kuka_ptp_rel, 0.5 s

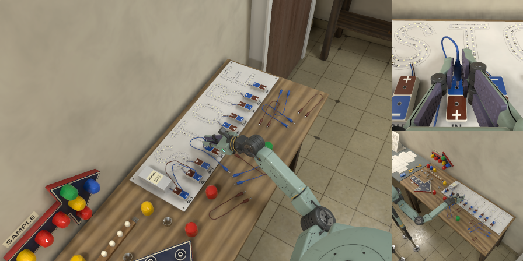R joints 92 70 -66 86 -97 51 -17, 787 -458 875, 88 0 -48, 0 -100 0, 11. Torso joints 568. Base. Camera 240 278 2102, 40 -48 -78, -83 -55 -8

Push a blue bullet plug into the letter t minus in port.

PTP_REL {A1 0.31, A2 -0.67, A3 -0.38, A4 0.21, A5 -0.26, A6 -0.34, A7 -0.36}
GRIP(9.8)
